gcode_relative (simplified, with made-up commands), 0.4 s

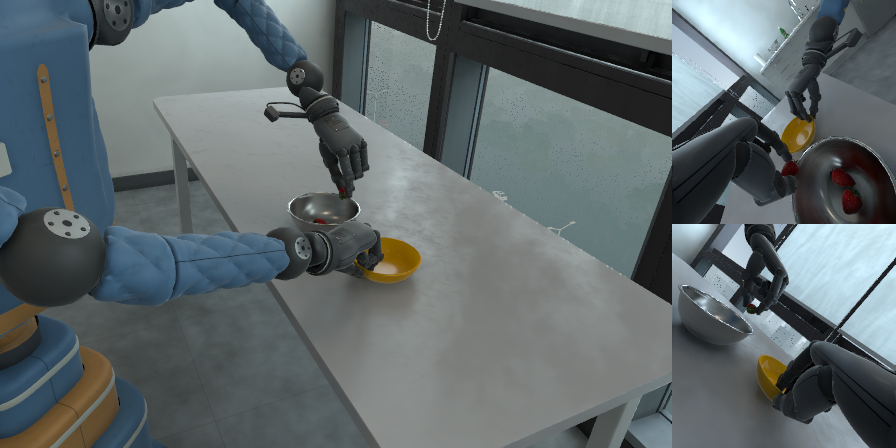R 525 281 34, 22 47 -86, 35 78 52, 0, tips 17 37 123, 24 52 125, 6 51 125, -13 42 56. L 445 431 103, 24 1 -97, -77 61 -18, 8, tips 17 -30 123, 25 -65 125, 6 -44 69, -13 -41 61. Camera 714 -477 538, -26 84 -48, 95 32 5

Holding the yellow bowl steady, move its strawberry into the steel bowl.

T1 G91 G1 X-0.3 Y-0.2 Z0.2
T2 G91 G1 X-8.6 Y3.9 Z-0.3 A2.1 B-1.1 C-5.3 S0.0
